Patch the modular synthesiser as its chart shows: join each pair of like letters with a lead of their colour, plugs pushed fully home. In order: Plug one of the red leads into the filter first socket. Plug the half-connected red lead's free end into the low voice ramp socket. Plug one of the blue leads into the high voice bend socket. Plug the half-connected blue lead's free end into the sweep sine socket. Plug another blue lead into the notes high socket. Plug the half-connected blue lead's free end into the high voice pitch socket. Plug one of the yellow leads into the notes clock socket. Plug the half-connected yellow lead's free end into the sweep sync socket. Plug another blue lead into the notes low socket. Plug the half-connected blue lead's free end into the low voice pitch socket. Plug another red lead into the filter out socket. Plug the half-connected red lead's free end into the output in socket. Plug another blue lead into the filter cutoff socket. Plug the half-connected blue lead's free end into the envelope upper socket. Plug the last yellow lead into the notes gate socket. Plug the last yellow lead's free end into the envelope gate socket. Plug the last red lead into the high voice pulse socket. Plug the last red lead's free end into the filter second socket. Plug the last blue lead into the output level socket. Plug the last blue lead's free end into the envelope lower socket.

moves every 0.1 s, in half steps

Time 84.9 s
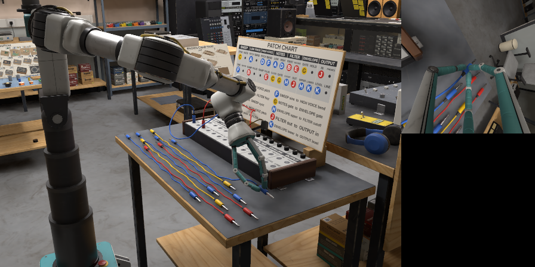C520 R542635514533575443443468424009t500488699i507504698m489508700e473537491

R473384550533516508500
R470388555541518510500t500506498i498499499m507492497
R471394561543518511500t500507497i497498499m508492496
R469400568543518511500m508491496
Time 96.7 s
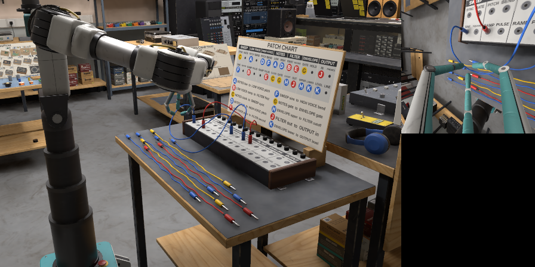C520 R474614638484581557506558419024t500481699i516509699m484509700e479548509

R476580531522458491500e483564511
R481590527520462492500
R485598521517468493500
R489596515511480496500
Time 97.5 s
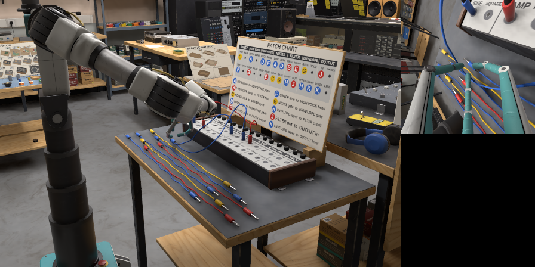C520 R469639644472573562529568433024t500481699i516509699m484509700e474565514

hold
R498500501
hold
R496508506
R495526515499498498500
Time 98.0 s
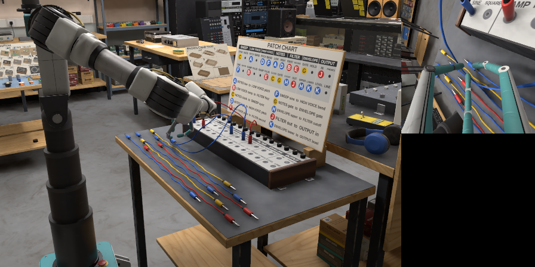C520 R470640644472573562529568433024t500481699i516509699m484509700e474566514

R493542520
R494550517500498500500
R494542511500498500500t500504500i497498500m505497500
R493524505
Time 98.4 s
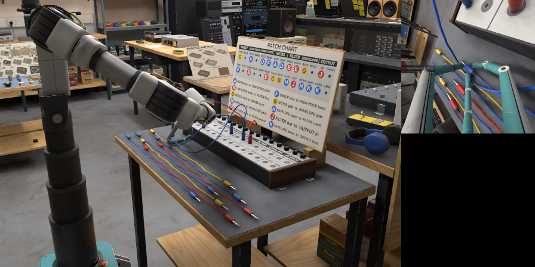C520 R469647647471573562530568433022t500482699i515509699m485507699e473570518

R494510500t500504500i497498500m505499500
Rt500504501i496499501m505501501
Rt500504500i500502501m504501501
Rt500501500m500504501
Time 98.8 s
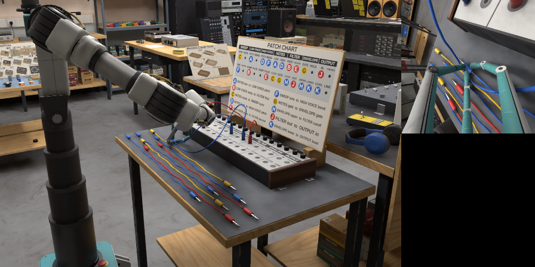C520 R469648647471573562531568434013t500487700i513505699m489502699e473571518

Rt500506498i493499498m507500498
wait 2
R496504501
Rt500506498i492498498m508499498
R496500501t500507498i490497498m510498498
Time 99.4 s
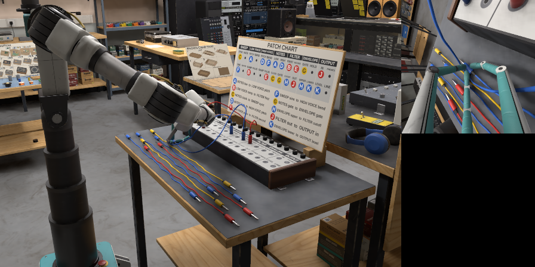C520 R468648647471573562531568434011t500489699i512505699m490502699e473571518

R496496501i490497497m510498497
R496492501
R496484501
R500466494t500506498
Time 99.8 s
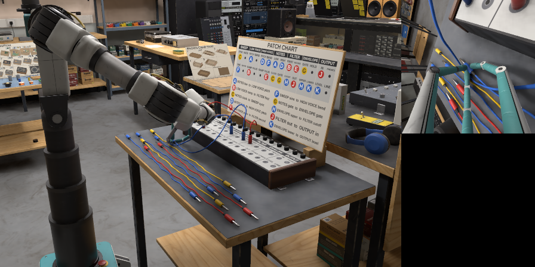C520 R468646647471573562531568433008t500492699i512505699m490502699e473570518

R504446488497500499500i490496497
R509424479491500495500
R511408474481498490500
R512400476472496483500
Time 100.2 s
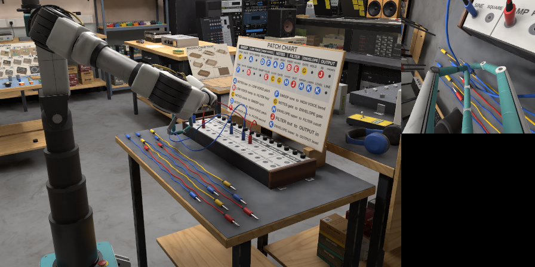C520 R470634643474578557533563430008t500492698i512506700m491502699e476563516

R512400476464494480500
R511400480459494478500e548394545
R513402480458494476500e544392556
R516402481458494476500e538394562
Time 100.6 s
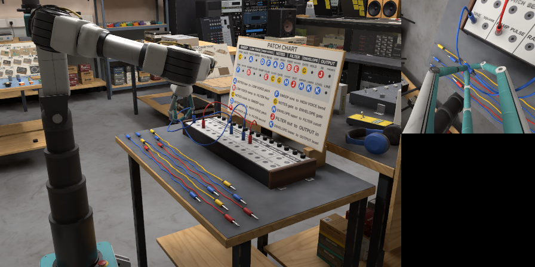C520 R473621639482590540541544420008t500493698i512506700m491502699e484546522

R519404482458494476500
R522404485456494477500
R526406490456494477500m510498497
R535412495456494477500
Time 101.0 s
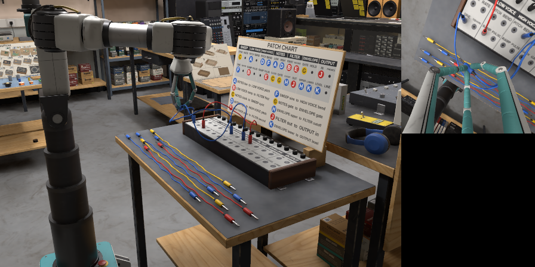C520 R478604634495599514549515414008t500493698i512506700m491502699e489529534

R546420501458496476500
R558434511458496476500
R570448519458494476500
R579466524458494476500
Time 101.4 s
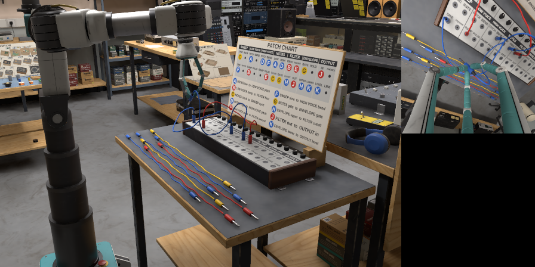C520 R490594634508599490552488415008t500493698i512506700m491502699e489517550

R583478529458494476500
R584490533458494476500
R585500535460494475500
R583512534459494473500
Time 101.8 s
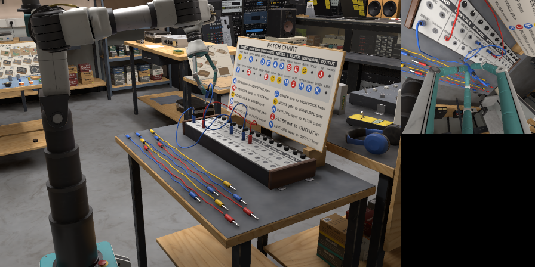C520 R503592637519593470551464422008t500493698i512506700m491502699e485512571

R580526532460494475500
R573548531462494475500
R562570527465494477500
R544592519476496484500
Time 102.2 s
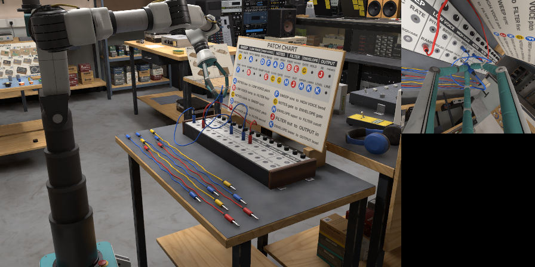C520 R519600641532580449547440435008t500493698i512506700m491502699e476517592

R529604512487496490500
R513600506
R505584502
R500552500
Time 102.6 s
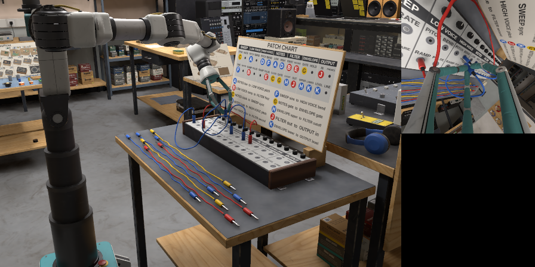C520 R522616642535577446546436438007t500493698i512506700m491502699e471529600

hold
hold
R496500500
hold
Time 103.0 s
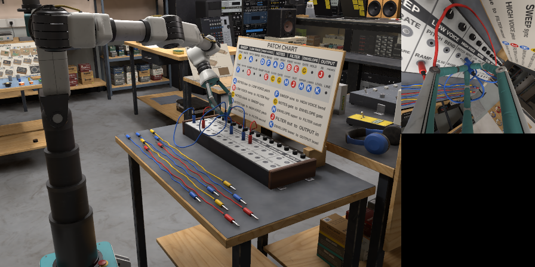C520 R522618642536577447546436438007t500493698i512506700m491502699e471531600

hold
R497510499
R497520499t500502499i491496497m508499497
R497524499m508499498
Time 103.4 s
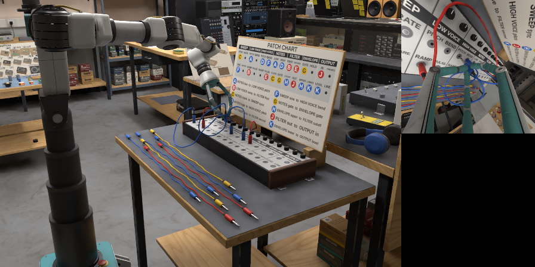C520 R522620642536577447546436438007t500493698i512506700m491502699e471532600

R497520499500500500500t500501500i492496497
R497516499m507499498
R497512499
Rm507500498
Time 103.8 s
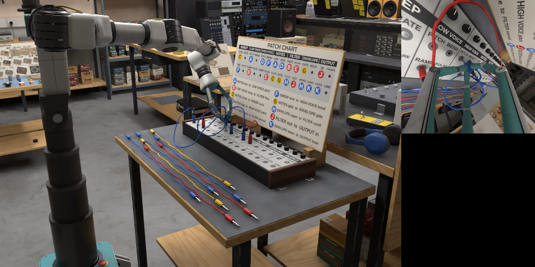C520 R522623642535577447546436438008t500492698i512506700m490502699e470534601

R496502501i493497498
hold
hold
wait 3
R497498499
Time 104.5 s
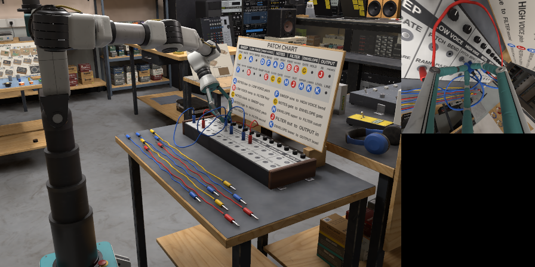C520 R522624642535577447546436438008t500493698i512506700m490502699e470534601

hold
hold
R496502500
R496506500t500501500
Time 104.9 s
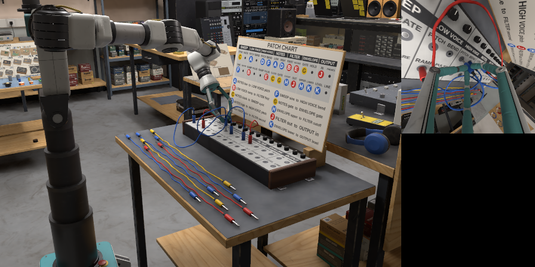C520 R522624642535577447546436438008t500493698i512506700m490502699e470534601

Rt500497500i496498498m503502499
Rt500491501i502502499m496506500
Rt500487501i506504499m491509500
R497500499t500488501i506504500m491509501
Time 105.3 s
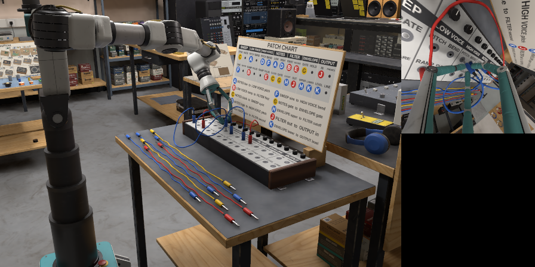C520 R522625642535577447546436438019t500484699i514508699m487507699e469535601

Rt500492500
Rt500495500m498501500
hold
Rt500499500
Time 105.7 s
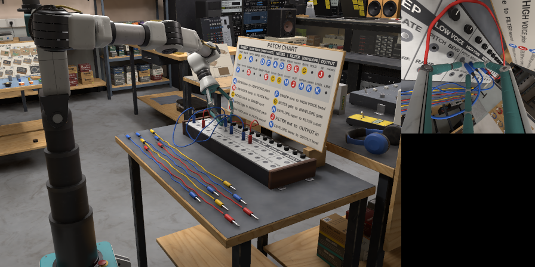C520 R522625641535577447546436438033t500475699i519511699m481511699e470535601

R498496501503500503500t500501500
R497496499509500505500
R500492496517500510500t500502500
R501492493524500516500
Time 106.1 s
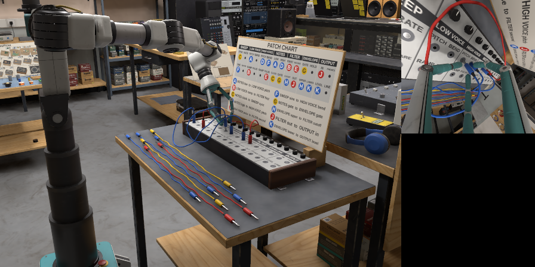C520 R522625641533580450548440436032t500476699i519511699m481511699e472534598

R505488491531500522500t500502500
R505484491535500523500
R505480491538500524500
R505478491538500525500
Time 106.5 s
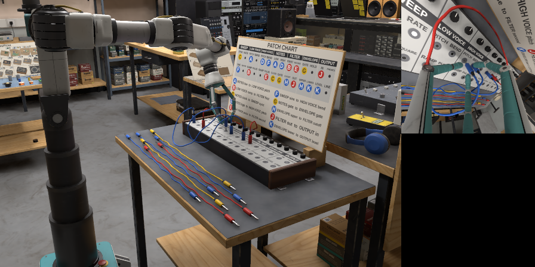C520 R522624641523591466554459426031t500478699i519511699m481511699e480530584

R505474491536500526500
R507472491536500524500
R505474491532500521500
R505476491532500520500t500502500i498499500m502499500
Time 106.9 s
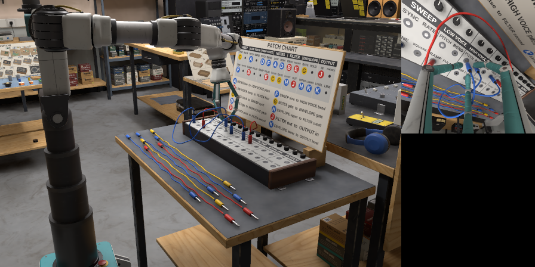C520 R523621641509599486558483420031t500478699i519511699m481510699e486530569

R501482493526500517500t500503499i496498499m504498499
R502486495520500513500t500504499i494497498m506497498
R499490498512500508500t500501500i499499500m501500500
Rt500503499i497498499m503499499
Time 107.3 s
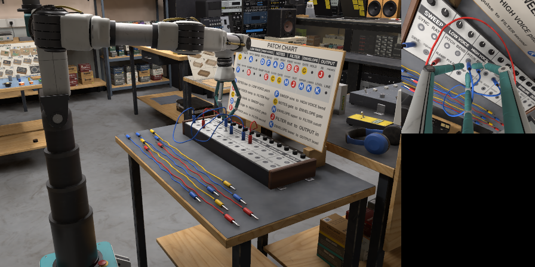C520 R523619641501600499559499419021t500482699i514508698m486508698e488531560

Rt500499501i502501501m498502501
Rm498502501
Rm496502502
Rm497502501
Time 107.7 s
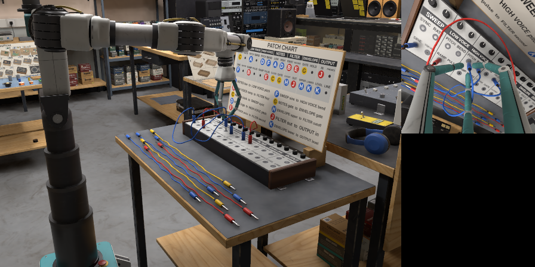C520 R523618641500600500559500419025t500481700i516509699m484509700e488531560

R497498499t500504500i497499500m502499500
R499498492t500505500i496498500m505498500
R501498487t500505500
R502498488t500505500i497498500m504498500
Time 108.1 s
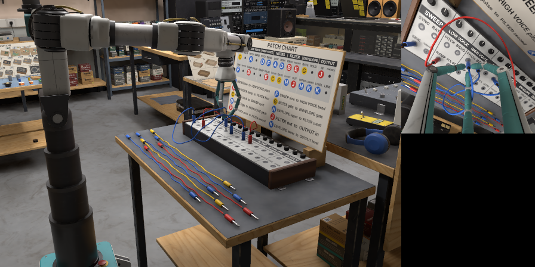C520 R523618640500600500559500419016t500486700i513507699m487507700e488531559

R500498496t500505500i497498500m505497500
R499498507t500505500i497498500
R496502512t500505500i497498500m505498500
R496512510t500505500i497498501m505498500
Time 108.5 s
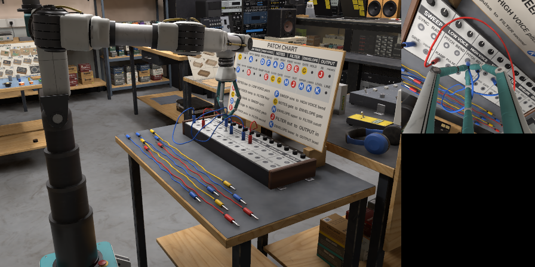C520 R523619640500600500559500419005t500493700i509505699m493504700e488532559

R496522506t500505500i496498500m505498500
R496532501t500503499i497498499m504498499
R498538501t500507497i490494496m510495496
R498544501t500510496i486492494m514492494
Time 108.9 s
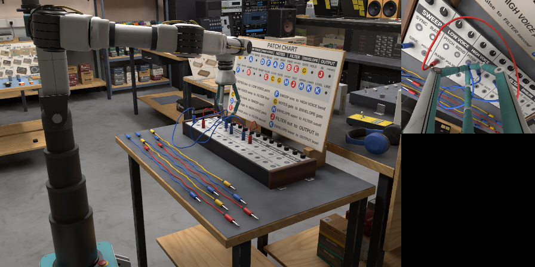C520 R523623641500600500559500419003t500494699i510505700m494503699e487534560

R500542500t500511496i485492494
R499536498t500512496i484492494m515492494
Ri484492494m516492494
hold
